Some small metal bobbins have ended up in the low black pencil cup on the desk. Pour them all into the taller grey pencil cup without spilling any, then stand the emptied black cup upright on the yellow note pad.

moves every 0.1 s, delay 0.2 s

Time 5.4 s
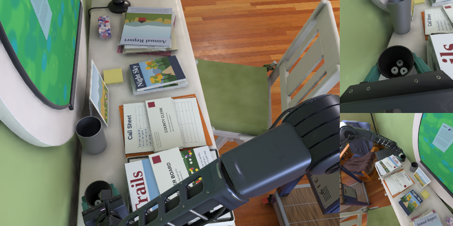C554 R442715335461551577589500545076e561609318

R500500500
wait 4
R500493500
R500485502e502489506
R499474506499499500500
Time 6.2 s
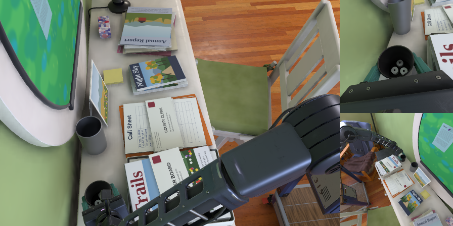C554 R442715335461551577589500545076e561609318

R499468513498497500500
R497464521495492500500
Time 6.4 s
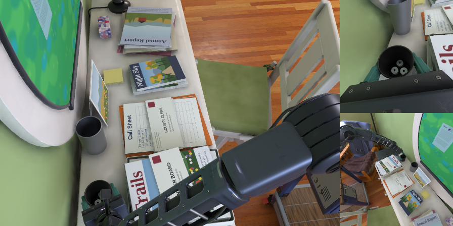C554 R442714335461551577589500545076e561608318

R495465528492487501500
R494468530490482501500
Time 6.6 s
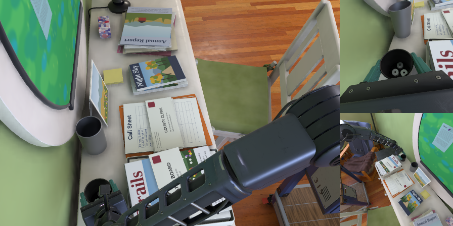C554 R442709336460552576589500546077e562604320

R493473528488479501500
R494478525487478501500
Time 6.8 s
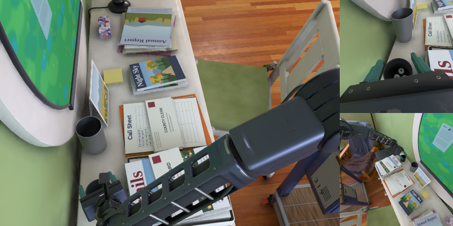C554 R441703341456554572586502551077e565596324

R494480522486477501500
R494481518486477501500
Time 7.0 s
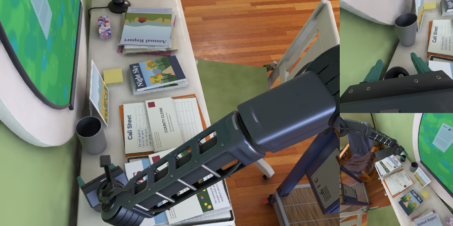C554 R440698345448558563580506560076e568588330

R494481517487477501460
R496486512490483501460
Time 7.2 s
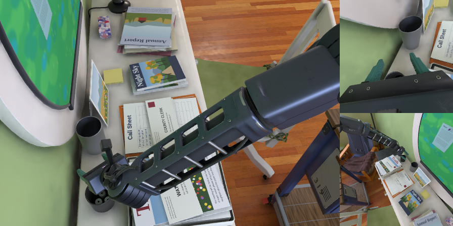C554 R439695349441562552572512569065e570581336

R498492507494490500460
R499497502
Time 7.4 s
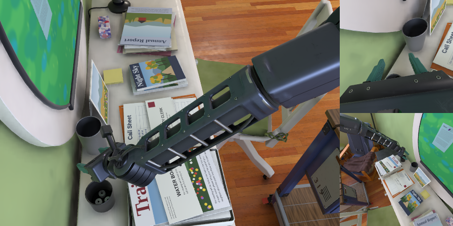C554 R438692352435565539562517576066e573575342

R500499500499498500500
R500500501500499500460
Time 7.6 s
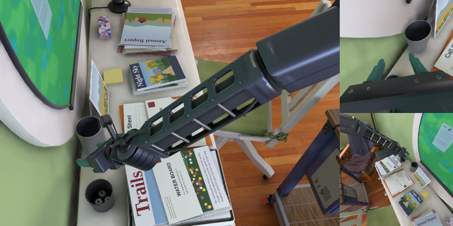C554 R438690353432566531556521580066e575572345

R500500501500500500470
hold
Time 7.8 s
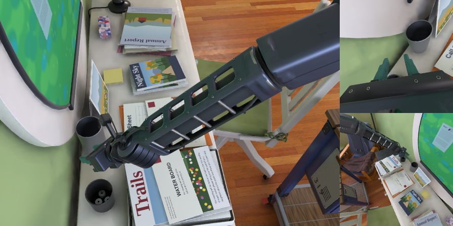C554 R437690353431567529555522580030e575572346

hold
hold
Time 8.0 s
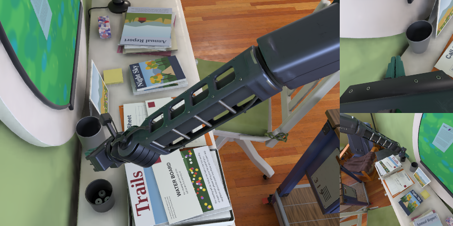C554 R438690354431566529555521581000e575572346

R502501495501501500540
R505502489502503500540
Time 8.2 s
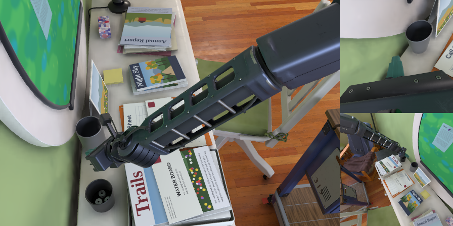C554 R437690354431567529555522581000e575572346

R507505481504507500540
R508508477506511499540
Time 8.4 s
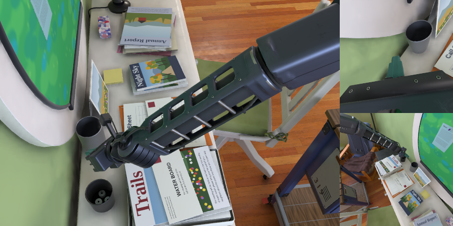C554 R438690353431566530556521580000e575572346

R509510474509515499540
R509510474510518499540
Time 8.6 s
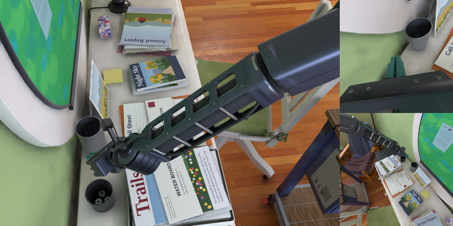C554 R439691350433566534559520579014e575573344

R509509473511519499540
R509509474511520499540
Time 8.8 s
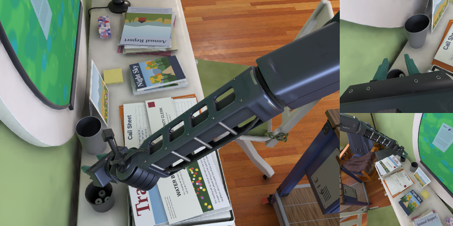C554 R440693346436564542565516574053e574575339

R510508474512520499526
R510508473512519499500
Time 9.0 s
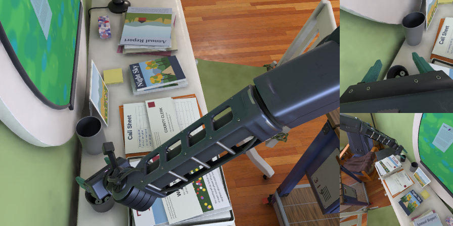C554 R442694342442562553573511568093e572579334

R510509474511517499500
R509510476509515499500
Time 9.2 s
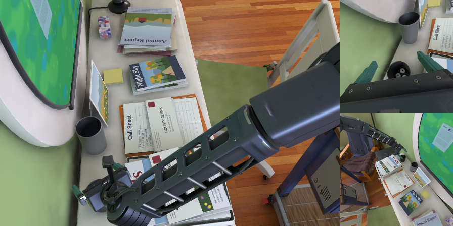C554 R443696338449559563580506560110e570584328

R507511482506511500500
R504511488504507500500
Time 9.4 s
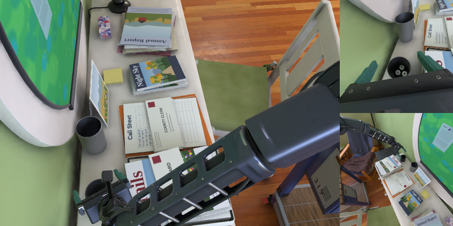C554 R445697333455555570585503552110e569590322

R502508495
R501505499
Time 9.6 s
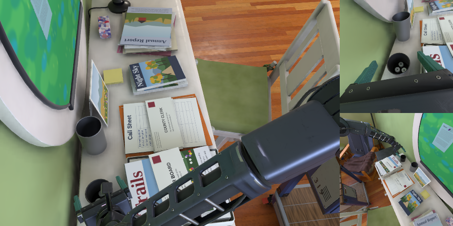C554 R446699330460553575588501547110e567595318

hold
hold
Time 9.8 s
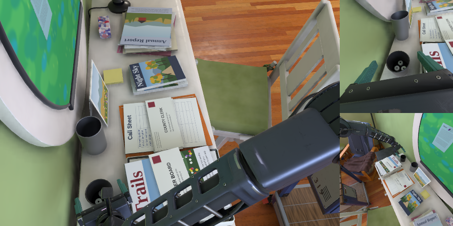C554 R446700330461552576589500545110e567598317

hold
R499505502
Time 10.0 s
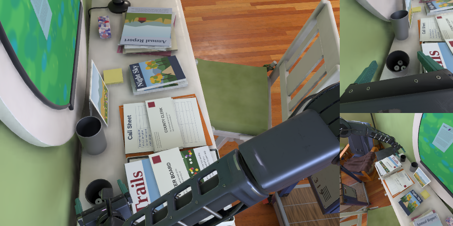C554 R446701330461552576589500545110e566598317

R498512504
R497522507
R496528508500501500500
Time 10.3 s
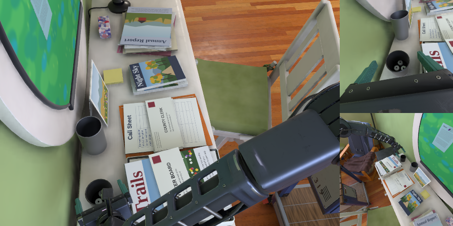C554 R446701330461552576589500545110e566598317

R495529509
R494527510
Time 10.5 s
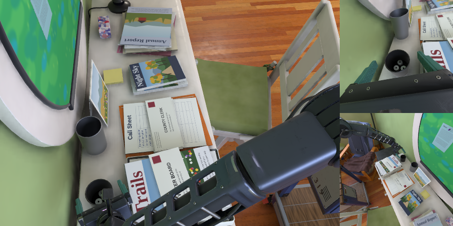C554 R446704331461552576589500545110e565600317

R495520510
R495515509
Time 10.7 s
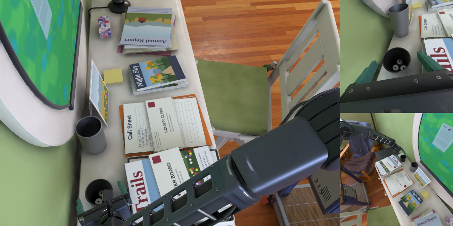C554 R445709332462552577590500545110e564604317

R497508506
hold
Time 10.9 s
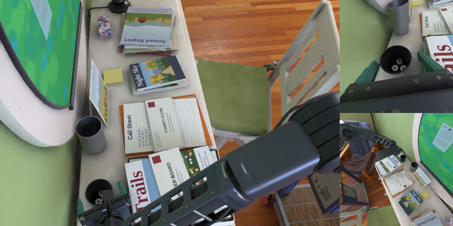C554 R444713334462552577590500544110e562607317

hold
R500501500500500500460
